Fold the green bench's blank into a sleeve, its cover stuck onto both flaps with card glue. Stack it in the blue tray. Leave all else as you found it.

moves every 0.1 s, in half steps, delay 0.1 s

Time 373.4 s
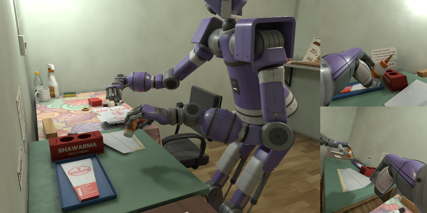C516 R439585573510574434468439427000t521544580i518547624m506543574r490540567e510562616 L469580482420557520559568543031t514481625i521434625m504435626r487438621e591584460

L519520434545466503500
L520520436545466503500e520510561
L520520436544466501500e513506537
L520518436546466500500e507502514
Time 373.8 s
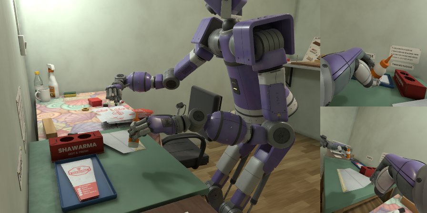C516 R439585573510574434468439427000t521544580i518547624m506543574r490540567e510562616 L473584468415550518545548575031t514481625i521434625m504435626r487438621e598587474

L520520433547466502500e504500507
L518520437545468503500e501500502
L517526443544468501500e497502502
L514532452542470501500e494502499
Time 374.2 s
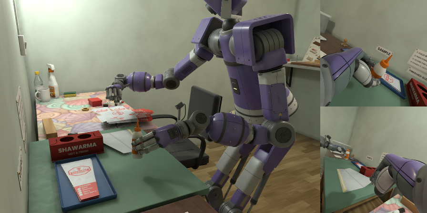C516 R439585573510574434468439427000t521544580i518547624m506543574r490540567e510562616 L477589455411544513524520595031t514481625i521434625m504435626r487438621e599587475

L511542466527480501500e500498493
L506550477e505498497
L504546488503498501500e503500508
L502534496e501502512
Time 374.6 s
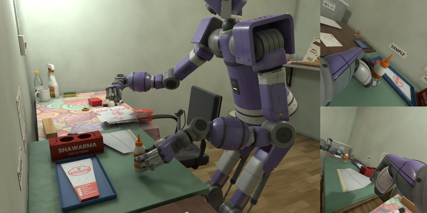C516 R439585573510574434468439427000t521544580i518547624m506543574r490540567e510562616 L478598447409541510512504599031t514481625i521434625m504435626r487438621e599587474

L501520502
L501508502499500498500
hold
hold
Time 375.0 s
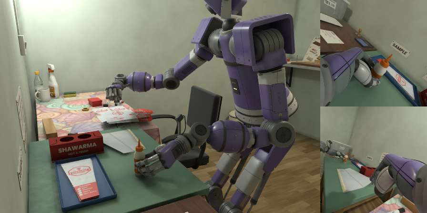C516 R439585573510574434468439427000t521544580i518547624m506543574r490540567e510562616 L479601447409541510512503599031t515481625i521434625m504435626r487438621e599587476

Lt500494499i500503499m501503498
Lt500498500i500501500m500501500
Lt500501500i500499500m500499500r500499500
Lt499501500i500499500m499499500r500498500
Lt499502500i500498500m500498500r500497500
Lt500503500i500497500m500497500r500497500
Lt500505500i500493500m500493500r500493500
Lt500509500i500488500m500486500r500487501
Lt500512500i500484500m500483500r500481501
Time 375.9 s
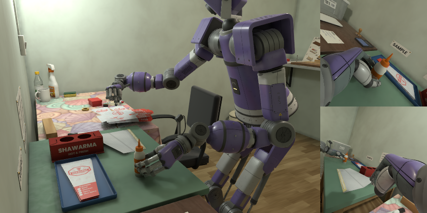C516 R439585573510574434468439427000t521544580i518547624m506543574r490540567e510562616 L479601447410542510512503599040t515485625i521430626m504430626r487434621e599587476

Lt500515500i500482500m500482500r500483501
Lt500512499i500485499m500486499r500483500
Lt500506499r500488499
Lt500501500i500497500
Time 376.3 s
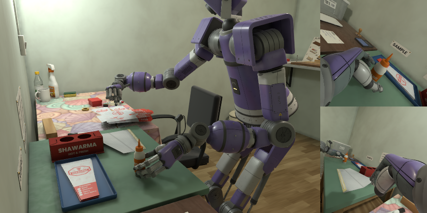C516 R439585573510574434468439427000t521544580i518547624m506543574r490540567e510562616 L479601447410542510512503599076t515500625i521409626m503409626r487412622e599587476

Lt500499500
hold
hold
hold
L511494498
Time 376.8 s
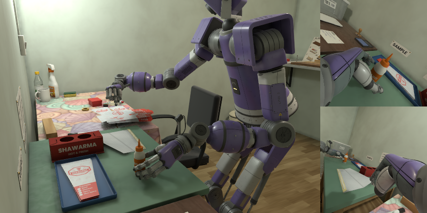C516 R439585573510574434468439427000t521544580i518547624m506543574r490540567e510562616 L479601447410542510512503599080t515501624i521406626m503406625r487405621e599587476

L525488498
L541482497
L552474494
L554460495e553480481
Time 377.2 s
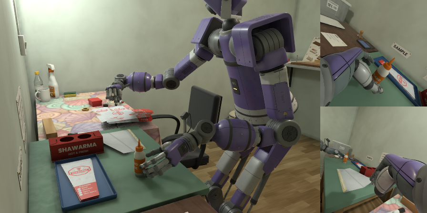C516 R439585573510574434468439427000t521544580i518547624m506543574r490540567e510562616 L485598447410542510512503599080t515501624i521406626m503406625r487405621e604586475

L550446495e550478474
L539442498e538480474
L527448497e524486479
L513466498e510492486
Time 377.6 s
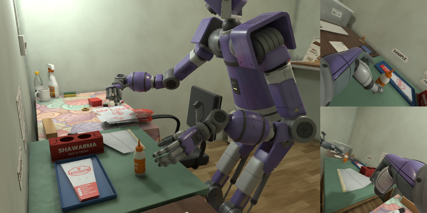C516 R439585573510574434468439427000t521544580i518547624m506543574r490540567e510562616 L494588446410542510512503599080t515501624i521406626m503406625r487405621e614582471

Le504498495
hold
hold
Lt505497501i500497499
Lt530481500i501487496m501491500r500496500
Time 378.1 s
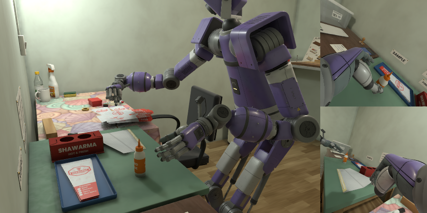C516 R439585573510574434468439427000t521544580i518547624m506543574r490540567e510562616 L495585446410542510512503599080t515501624i521406626m503406625r487405621e616581469

Lt553454488i503467486m501474498r499483498
Lt552430469i505459477m501459490r498471492
Lt520421455i505467477m500457482r496463484
Lt489436459m500468480r497472483
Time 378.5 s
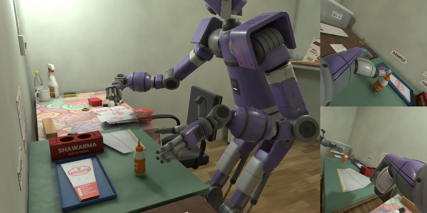C516 R439585573510574434468439427000t521544580i518547624m506543574r490540567e510562616 L495585446410542510512503599067t568460615i524375613m504380623r486388619e616581469

Li501493492m500485488r498484488
Lt487486490i500497497m500493493r499493493
Lt493496498r499494494
R497502495501504497500 L499502510498502497500t497499500r499496495
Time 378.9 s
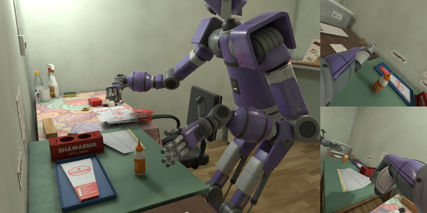C516 R439585573510574434468439427000t521544580i518547624m506543574r490540567e510562616 L495585446410542510512503599029t559397574i527357597m504349604r483359602e615581469

R493504490501508494500 L497504528494508492500m500499499
R489506481501514490500 L495506549489516488500
R485508474502520484500 L492510568485520481500e492498481
R480510467502524482500 L490512582483524478500
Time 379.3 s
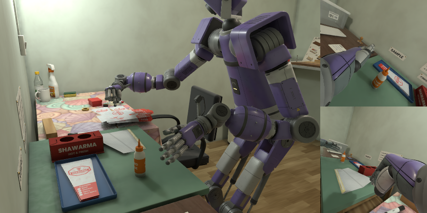C516 R437586571509574433462441429000t521544580i518547624m506543574r490540567e511563615 L495586451412546513518507598029t556396574i527357597m504347602r482356597e615581469

R478512464501526480500 L489512587480528475500
R477512462501528480500 L488510590481530472500
R478512460501528480500 L490508589481530472500e456510484
R478512460501528480500 L489508587480530475500e449512489
